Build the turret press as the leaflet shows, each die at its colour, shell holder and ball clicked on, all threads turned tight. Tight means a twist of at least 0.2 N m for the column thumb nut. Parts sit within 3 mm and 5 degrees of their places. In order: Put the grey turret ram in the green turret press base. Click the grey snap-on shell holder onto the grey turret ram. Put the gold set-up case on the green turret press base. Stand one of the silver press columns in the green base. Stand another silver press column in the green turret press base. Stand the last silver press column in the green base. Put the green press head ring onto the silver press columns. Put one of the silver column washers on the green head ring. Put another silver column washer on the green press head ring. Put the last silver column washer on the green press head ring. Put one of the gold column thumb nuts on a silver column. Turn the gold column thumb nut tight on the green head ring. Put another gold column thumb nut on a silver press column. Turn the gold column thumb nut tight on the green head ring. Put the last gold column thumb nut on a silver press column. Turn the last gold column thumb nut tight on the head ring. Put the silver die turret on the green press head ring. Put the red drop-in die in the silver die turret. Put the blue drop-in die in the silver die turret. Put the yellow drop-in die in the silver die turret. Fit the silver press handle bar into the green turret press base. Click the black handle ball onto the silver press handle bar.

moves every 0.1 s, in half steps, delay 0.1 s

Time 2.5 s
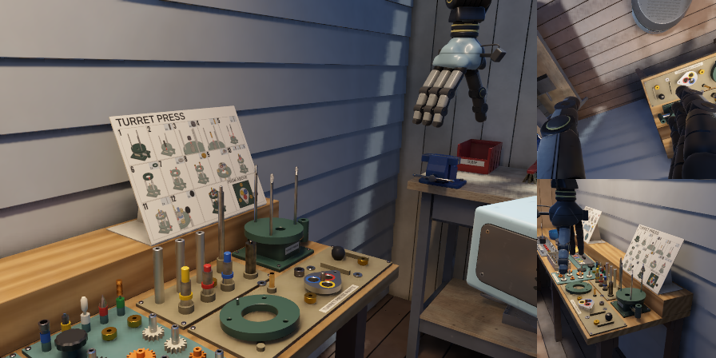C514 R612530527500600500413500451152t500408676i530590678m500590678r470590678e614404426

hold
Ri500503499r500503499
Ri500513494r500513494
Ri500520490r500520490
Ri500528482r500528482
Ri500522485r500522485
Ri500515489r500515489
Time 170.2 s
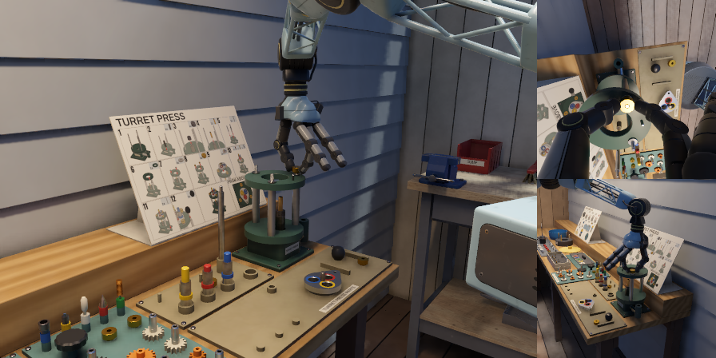C514 R520565546503600496562495421021t500478675i530627655m500522679r470626656e530465438

R500498497498554501500
R499498496500526500500
R499498496
R499498496501500502500
Re495500496
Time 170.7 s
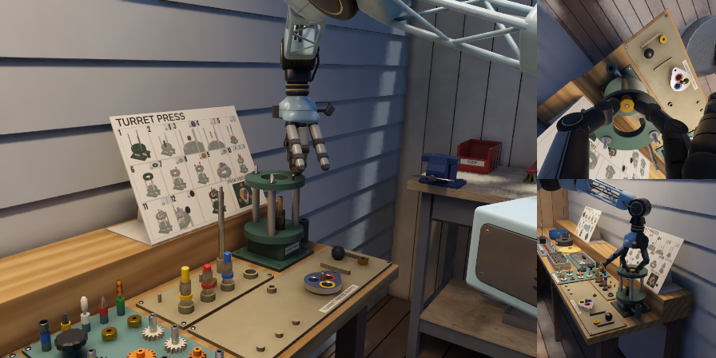C514 R520565546501600495526495404021t500478675i530627655m500522679r470626656e530467438

hold
hold
R499498496500496500500t500499500m500493498
R499498496500494500500t500499500m500499500
R499498496500484500500m500501500
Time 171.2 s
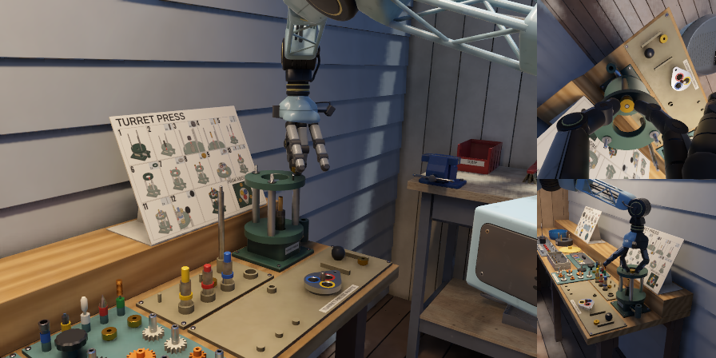C514 R520565546501600495526495404021t500477676i530627655m500522679r470626656e529467437

R499500498500470500500
R500500500500448500500t500501500m500502500
R502500499500428500500t500500499m500502500
R502500499500416500500t500497500m500504500
R500500497500412500500t500493499i500499501m500506499r500499501e506484498
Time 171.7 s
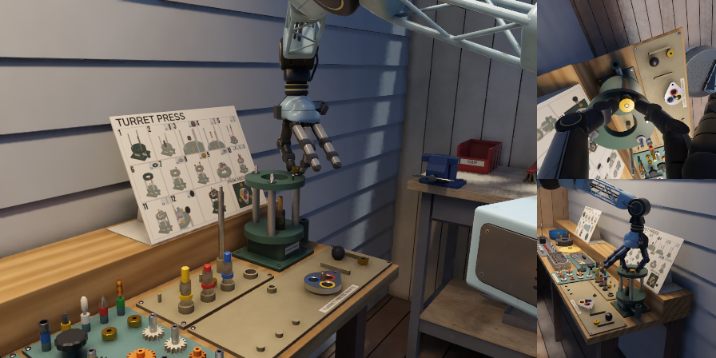C514 R519565545502600496553495415025t500475676i530627655m500524679r470626656e530465438

R500498500500412500500t500493500m500504499
R500498500500412500500t500496500
R500500500500410500500i500499501
R502500499500412500500
R500498500500414500500e512478496
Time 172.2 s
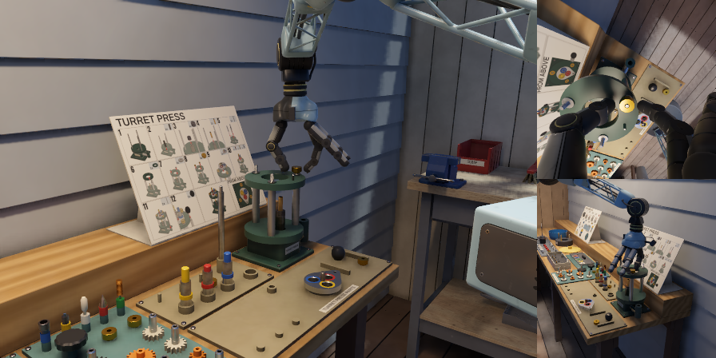C514 R520565545504600499599495490036t500469676i530626656m500529678r470625656e533460438

R500498500500414500500
R500500500500414500500
R502500499500416500500
R502498499500414500500
R502498499500412500500
